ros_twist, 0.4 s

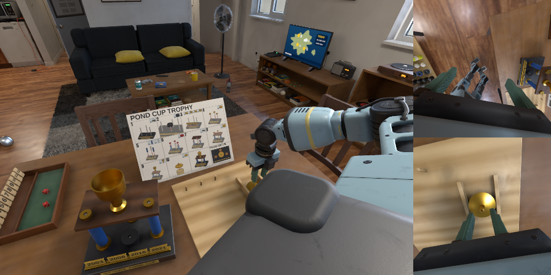R 346 -578 836, -1 0 -100, -30 -95 0, 35. L 298 261 1200, 0 1 -100, 64 -77 -1, 110. Base. Head -46 37. Camera 123 -62 1415, 56 -57 -60, -72 -70 0

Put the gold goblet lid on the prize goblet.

right_twist: {linear: {x: -0.001, y: 0.001, z: -0.024}, angular: {x: 0.00, y: 0.00, z: 0.00}}
right_gripper: {position: 0.035}
left_twist: {linear: {x: 0.000, y: 0.000, z: 0.000}, angular: {x: 0.00, y: 0.00, z: 0.00}}
left_gripper: {position: 0.110}
cmd_vel: {linear: {x: 0.000, y: 0.000}, angular: {z: 0.000}}
head: {pan: 0.00, tilt: 0.00}
